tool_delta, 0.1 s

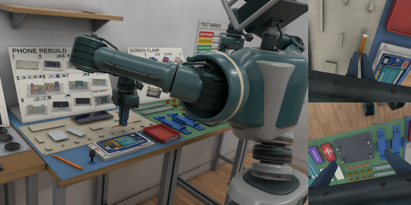R 343 189 1204, 0 100 0, -74 0 -67, 110. L -72 420 1001, 0 100 0, 67 0 -74, 8. Base. Camera 460, 4 31 95, 99 -11 0

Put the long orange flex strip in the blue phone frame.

R500500500500500500500 L471547500499500500498 B500500500
